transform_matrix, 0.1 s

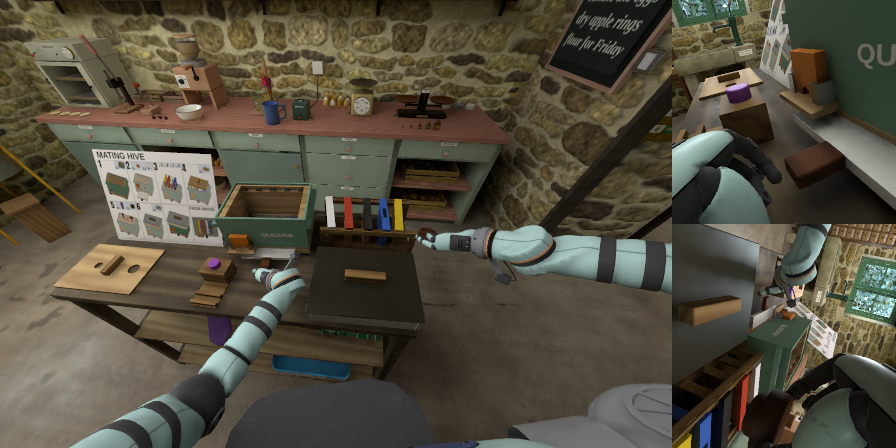R 434 -299 1131, 82 -6 -58, 7 100 1, 23, tips 13 22 104, 13 76 106, 5 38 53. L 529 164 897, 57 -5 -82, -19 -98 -7, 24, tips 14 -14 91, 14 -65 92, 5 -36 61. Base. Head -6 45. Camera 73 -11 1566, 70 -8 -71, -11 -99 0
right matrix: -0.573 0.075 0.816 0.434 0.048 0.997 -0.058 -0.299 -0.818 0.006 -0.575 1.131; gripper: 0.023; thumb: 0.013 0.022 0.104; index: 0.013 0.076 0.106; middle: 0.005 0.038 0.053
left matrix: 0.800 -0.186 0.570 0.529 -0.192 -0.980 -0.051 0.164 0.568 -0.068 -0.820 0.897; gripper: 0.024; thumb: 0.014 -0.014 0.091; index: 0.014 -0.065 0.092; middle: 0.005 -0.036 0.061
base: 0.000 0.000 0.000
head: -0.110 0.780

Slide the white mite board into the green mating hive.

right matrix: -0.574 0.075 0.816 0.435 0.047 0.997 -0.059 -0.299 -0.818 0.004 -0.576 1.131; gripper: 0.008; thumb: 0.015 0.040 0.098; index: 0.014 0.056 0.105
left matrix: 0.801 -0.187 0.569 0.548 -0.191 -0.980 -0.053 0.161 0.567 -0.066 -0.821 0.894; index: 0.013 -0.065 0.092; middle: 0.005 -0.036 0.062
